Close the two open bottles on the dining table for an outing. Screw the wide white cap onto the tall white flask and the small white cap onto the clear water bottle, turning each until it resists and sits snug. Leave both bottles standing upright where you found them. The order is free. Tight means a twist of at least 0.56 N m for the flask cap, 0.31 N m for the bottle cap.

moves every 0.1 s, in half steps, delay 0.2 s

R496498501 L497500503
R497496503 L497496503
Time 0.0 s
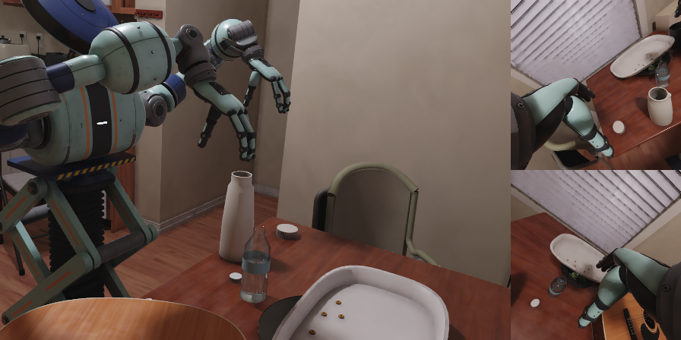C516 R487551469500600500586500449096t515488623i521606624m504606625r487607622e404523429 L506541567500600501413499550096t515512623i521394624m504394625r487393622e454513656

R499488502e509498504 L497488503e510474485
R499476502e509486504 L496476501e510462485
R496464501e509474502 L496464501e510450485
R494458502e509470502 L497458503e510446485
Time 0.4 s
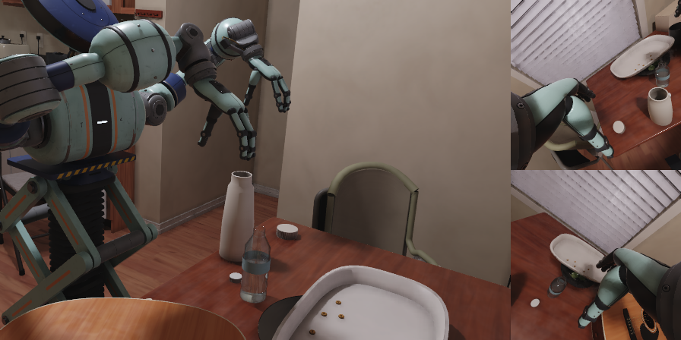C516 R487549469500600500586500449096t515488623i521606624m504606625r487607622e404522429 L506540568499600501413499550096t515512623i521394624m504394625r487393622e454512656

R496448501e509464504 L497448503e510440483
R499446502e510462505 L497446503e509438481
R497452503e510466505 L497452503e510442483
R497456503e509468504 L497456503e510444483
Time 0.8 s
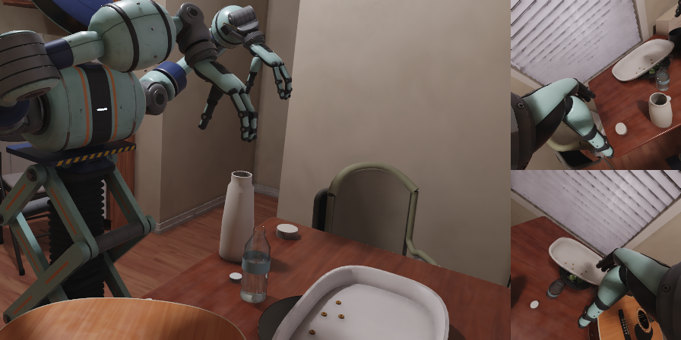C516 R487539469500600500586500449096t515488623i521606624m504606625r487607622e404513429 L506530567500600501413499550096t515512623i521394624m504394625r487393622e454504656

R496462501e511472501 L496462501e510446485
R498460501e511470501 L496458501e512444484
R498458501e511466503 L497456503e512444484
R497454503e509464504 L497454503e510442483
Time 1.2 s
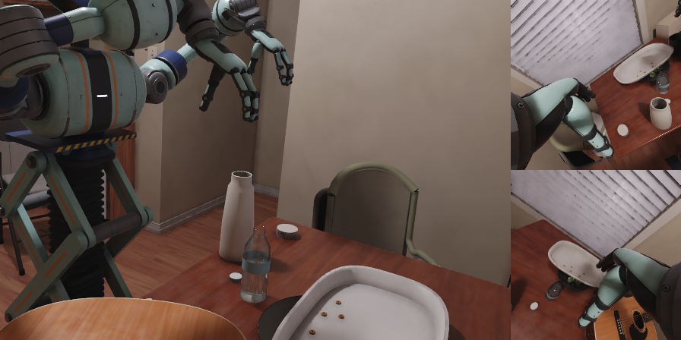C516 R487531469500600500586500449096t515488623i521606624m504606625r487607622e404504429 L506522567500600501413499550096t515512623i521394624m504394625r487393622e453494656

R497458503e511468503 L497460503e510444483
R497458503e511468503 L497458503e511444482
R496456501e511468503 L497456503e512444484
R496456501e511468503 L497456503e511442482
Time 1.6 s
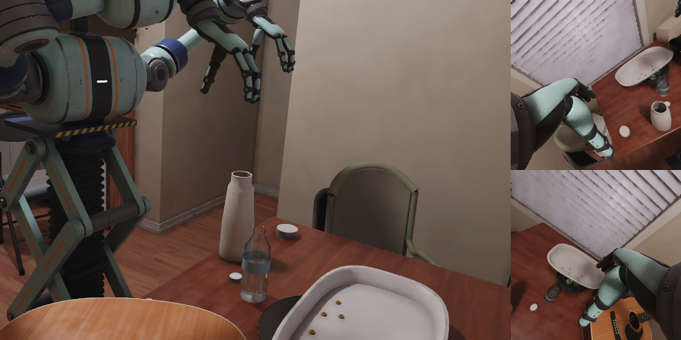C516 R487521469500600500586500449096t515488623i521606624m504606625r487607622e404495429 L506512567500600501413499550096t515512623i521394624m504394625r487393622e453485656

R499454502e511466503 L497456503e510440483
R497456503e511466503 L497456503e511440482
R497456503e511466503 L497454503e511440482
R496456501e509466504 L496456501e511440482
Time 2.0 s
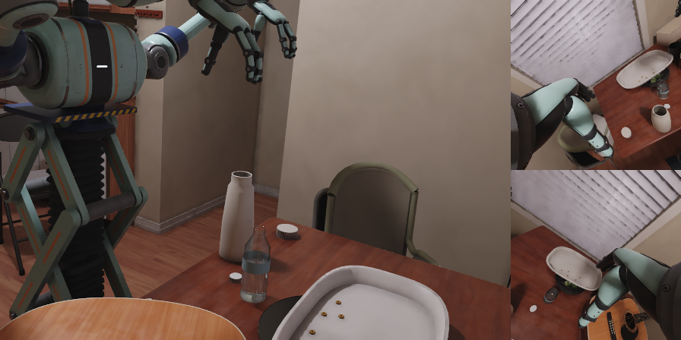C516 R487512469500600500586500449096t515488623i521606624m504606625r487607622e404486429 L506503567500600501413499550096t515512623i521394624m504394625r487393622e453476656

R496458501e511468503 L496458501e511444482
R496464501e511472501 L497466503e512448484
R497474503e513480500 L497476503e514454485
Re511492501 L497486503
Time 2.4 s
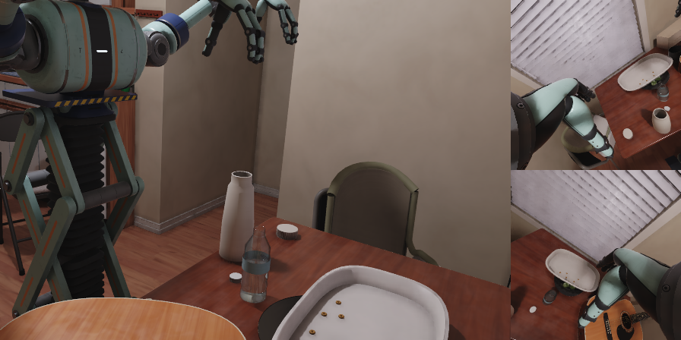C516 R487503469500600500586500449096t515488623i521606624m504606625r487607622e404477429 L506494567500600501413499550096t515512623i521394624m504394625r487393622e453467656

hold
hold
hold
hold
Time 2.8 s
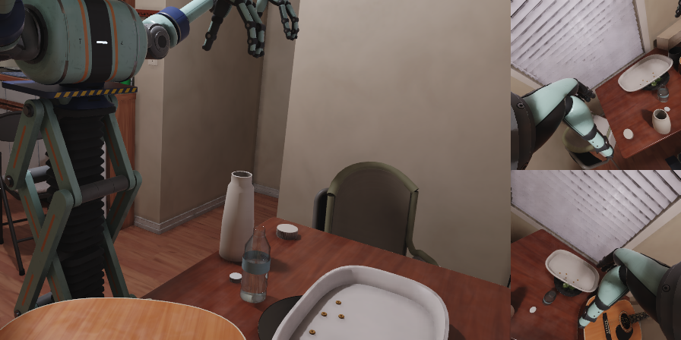C516 R487501469500600500586500449096t515488623i521606624m504606625r487607622e404472429 L506492567500600501413499550096t515512623i521394624m504394625r487393622e454463657

L495496504
R497496503
L495498506
L499498511498496501500
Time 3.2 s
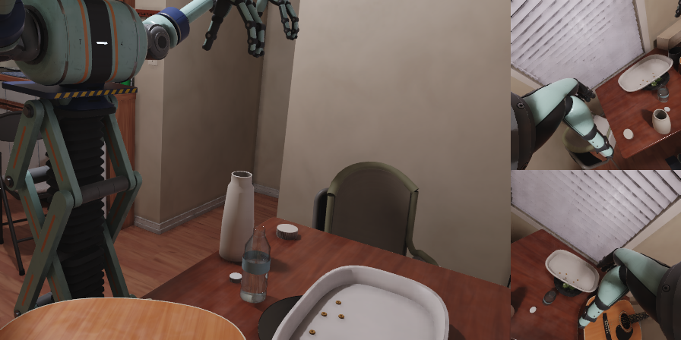C516 R487501469500600500586500449096t515488623i521606624m504606625r487607622e404473429 L506491567500600501413499550096t515512623i521394624m504394625r487393622e454463657

L501500516498494501500
L502500520496492501500e504492493
L501502525497492503500e500490494
L502502529495490504500e501494496
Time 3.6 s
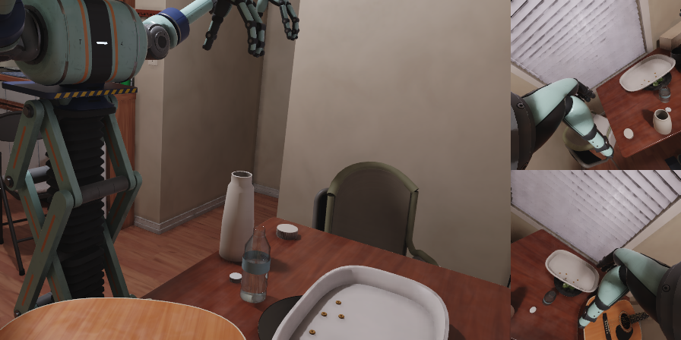C516 R487501469500600500586500449096t515488623i521606624m504606625r487607622e404473429 L506492569499600500412499547096t515512623i521394624m504394625r487393622e453465658

L503504530495488504500e502500499
L504506534495486504500e502504501
L505508538493484504500e501504502
L503510539491484505500e499506502
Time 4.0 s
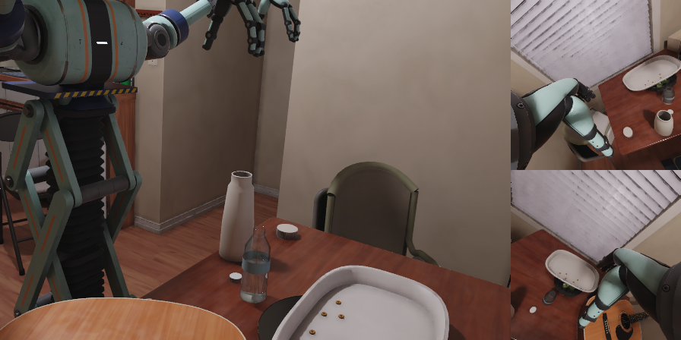C516 R487501469500600500586500449096t515488623i521606624m504606625r487607622e404472429 L507493574497600496408499540096t515512623i521394624m504394625r487393622e452468661

L501514539492484507500e499508504
L502518541492484509500e501512504
L501520539492482509500e501512504
L501526537490482509500e499514504
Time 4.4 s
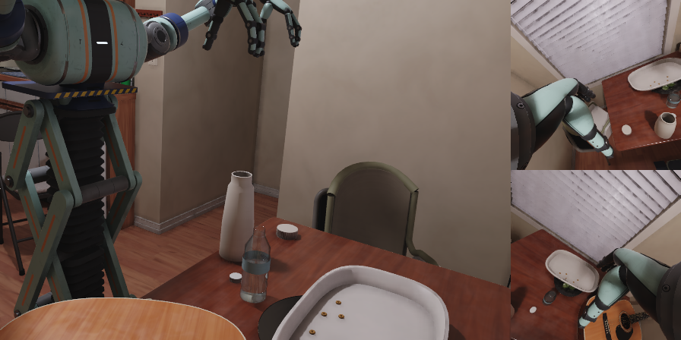C516 R487501469500600500586500449096t515488623i521606624m504606625r487607622e404472429 L509496581493599489405497529096t515512623i521394624m504394625r487393622e450475665

L499528534490484509500e495508506
L498530530491484511500e502508501
L497532524491486511500e512516499
R496498501 L496534516491488511500e524532497
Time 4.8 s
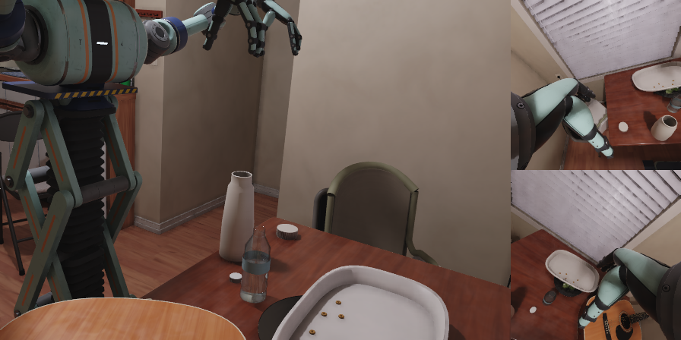C516 R487501469500600500586500449096t515488623i521606624m504606625r487607622e404473429 L510501587488597481402492518096t515512623i521394624m504394625r487393622e449483668

L496536509493488510500e541546490
L498536501493490510500e556564486
L498534492495492510500e567566478
L499532484495494510500e577570471
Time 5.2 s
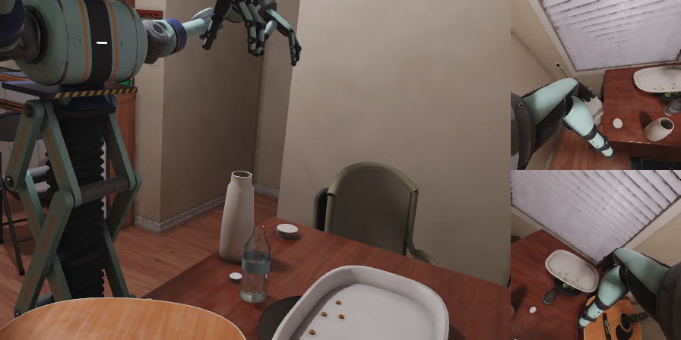C516 R487501469500600500586500449096t515488623i521606624m504606625r487607622e404472429 L511508588482594472402484509096t515512623i521394624m504394625r487393622e447487670

L499528475495496510500
L495524470496496509500
L494522466500496508500e581562456
Re509506504 L494518464502498506500e580552452
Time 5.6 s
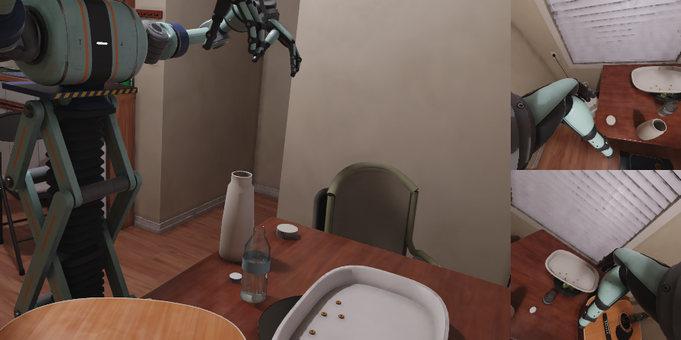C516 R487500469500600500586500449096t515488623i521606624m504606625r487607622e404473429 L511514583476592467403477505096t515512623i521394624m504394625r487393622e454495668

L493514462503500503500e574542447
Re509510504 L492510459505500503500e575530445
Re509508504 L494504458507500502500e569512444
L495504460506498500500e559502445
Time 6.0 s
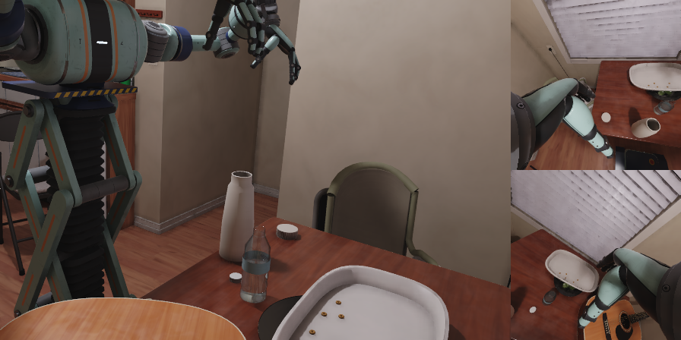C516 R487501469500600500586500449096t515488623i521606624m504606625r487607622e403472429 L510518575473591469404473504096t515512623i521394624m504394625r487393622e464502663

Re516516504 L493500462508498498500e557496446
L492496467510498497500e551488447
L491494469511498495500e546478449
L492492471510498493500e543478448
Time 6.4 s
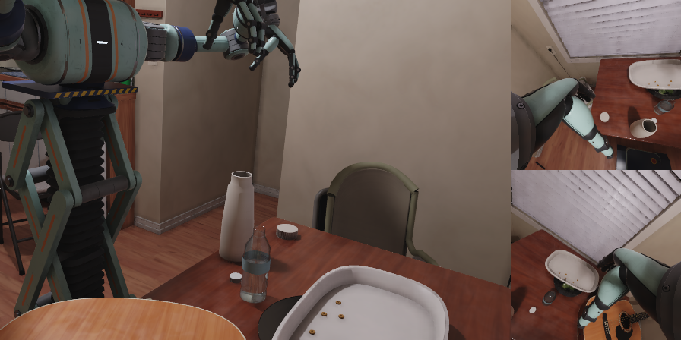C516 R487500469500600500586500449096t515488623i521606624m504606625r487607622e403472429 L510519566474593474404473501096t515512623i521394624m504394625r487393622e473502655

L493490475512496492500e539472449
L496488478512496492500e534468453
L495486483512496490500e529468456
L496486485512496490500e526468459
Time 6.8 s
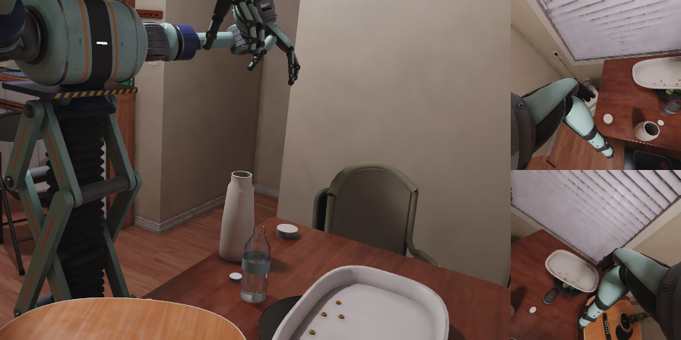C516 R487500469500600500586500449096t515488623i521606624m504606625r487607622e404473429 L509517561479596482403478496096t515512623i521394624m504394625r487393622e480497648

L497486488512494490500e522464460
L498486492511494488500e518466463
L496486495509494489500e515470466
L497484497508494491500e512470469
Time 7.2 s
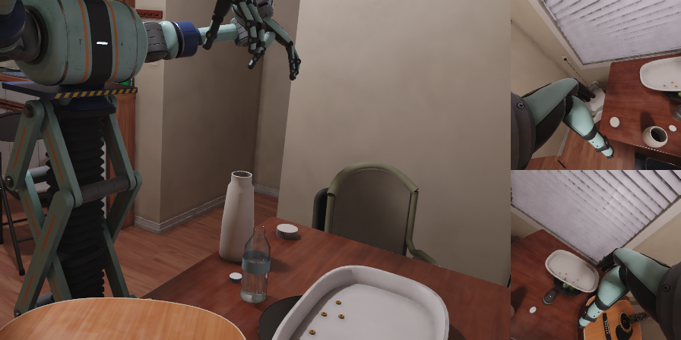C516 R487500469500600500586500449096t515488623i521606624m504606625r487607622e404473429 L509515558486598489402485491096t515512623i521394624m504394625r487393622e483489642

L498486499508494491500e511472468
L500486500508496491500e511476472
L498488501506496492500e509480474
L498490501504496493500e508482477
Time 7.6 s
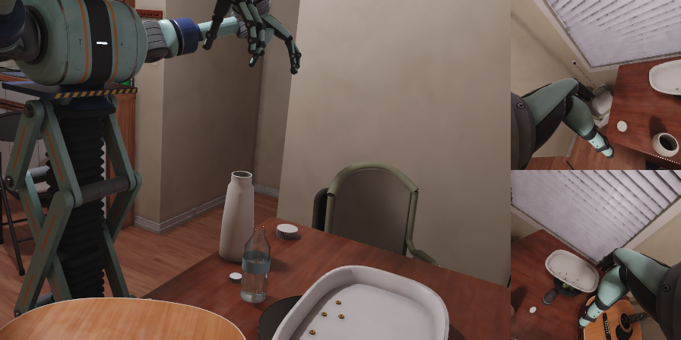C516 R487501469500600500586500449096t515488623i521606624m504606625r487607622e404473429 L510512557495600496401494485096t515512623i521394624m504394625r487393622e483483638

L498492501505498494500e508486479
L499492502503498497500e509490481
L497494503501498498500e510494483
hold
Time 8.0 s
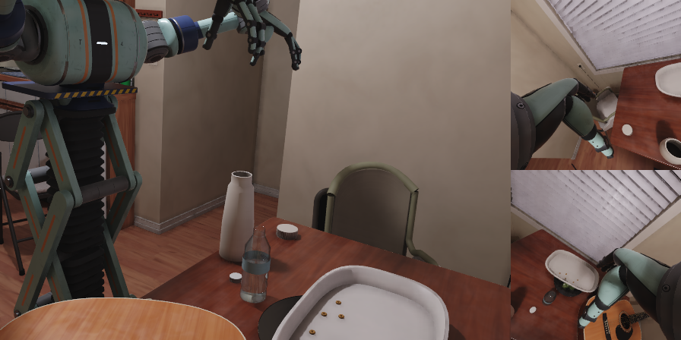C516 R487500469500600500586500449096t515488623i521606624m504606625r487607622e404473429 L510510557499600500401499483096t515512623i521394624m504394625r487393622e483479636

hold
hold
hold
hold
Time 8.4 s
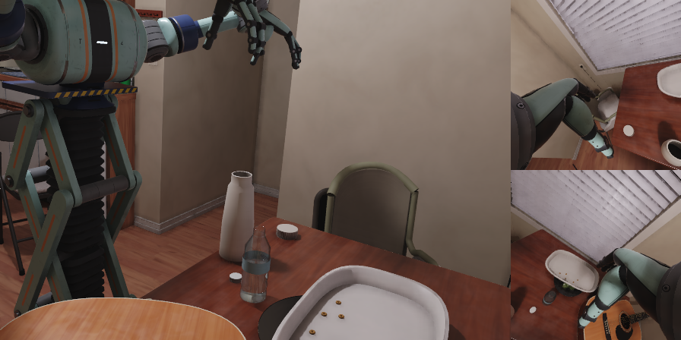C516 R487500469500600500586500449096t515488623i521606624m504606625r487607622e404472429 L510510557500600500402500483096t515512623i521394624m504394625r487393622e483478636

hold
hold
L494496502
hold
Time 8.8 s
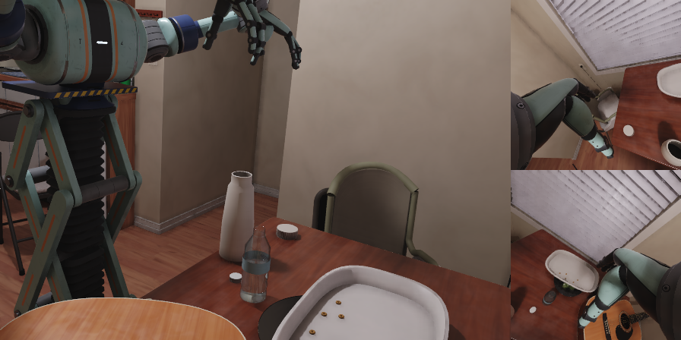C516 R487500469500600500586500449096t515488623i521606624m504606625r487607622e404473429 L510510557500600500402500483096t515512623i521394624m504394625r487393622e483478636

hold
R496502501 L496502499
R498516499503500497500t500503501i500497501m500496500r500496500 L491530484500496500500t500497501i500503501m500504500r500504500
R498532492509500495500t500504501i500498501m500499500r500495500 L488560466500494500500t500493501i500507501m500507500r500507500
